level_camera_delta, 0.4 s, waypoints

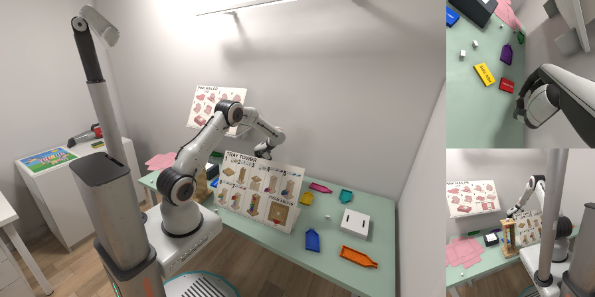R 239 696 1228, 22 96 15, -56 0 83, 0, tips 24 52 154, 26 79 157, 9 62 91, -14 58 82, -31 58 74. Base. Camera 1561, -2 42 91, 100 5 0

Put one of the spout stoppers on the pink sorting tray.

R573490438498483501500t501505498i501494497m500502498r499503498l500500499 B500500500
